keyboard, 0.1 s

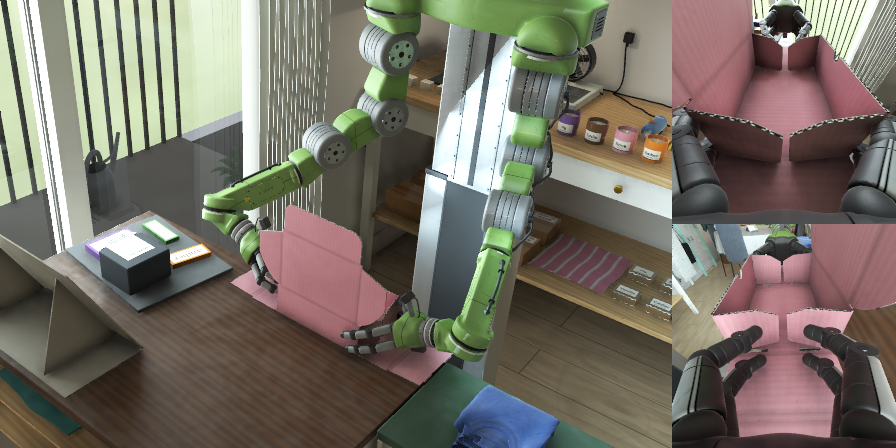R -51 1047 1501, 72 39 -57, -62 0 -78, 43, tips 19 -30 146, 18 29 146, -18 29 146, -18 -30 146. L 127 1058 1360, -73 35 58, 62 0 78, 126, tips 18 82 138, 18 -85 139, -18 -79 142, -18 83 140. Base. Camera 1968, 3 51 86, 100 -5 0

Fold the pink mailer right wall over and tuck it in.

R> a14 r4 w17 i1 j3 z4 thumb 0 -2 0 index 0 2 0 middle 0 1 0 ring 0 -2 0
